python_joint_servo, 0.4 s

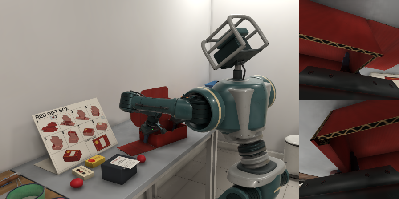R joints 83 34 -101 100 56 -69 77, 532 -128 805, 43 -2 -90, 3 100 -1, 10. L joints 93 28 -115 98 63 -60 82, 531 110 798, 41 0 -91, 0 100 0, 3. Torso joints 326. Base. Camera -602 1022 1390, 75 -62 -23, -64 -76 -2
right.servo_j([1.451, 0.590, -1.768, 1.744, 0.978, -1.209, 1.341])
right.gripper.move(0.010)
left.servo_j([1.623, 0.493, -2.011, 1.711, 1.100, -1.043, 1.424])
left.gripper.move(0.003)
torso.move(0.326)
base.move(0.000, 0.000, 0.000)

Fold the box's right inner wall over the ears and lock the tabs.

right.servo_j([1.419, 0.583, -1.784, 1.709, 0.954, -1.181, 1.334])
right.gripper.move(0.008)
left.servo_j([1.604, 0.480, -2.024, 1.687, 1.091, -1.040, 1.429])
left.gripper.move(0.000)
torso.move(0.325)
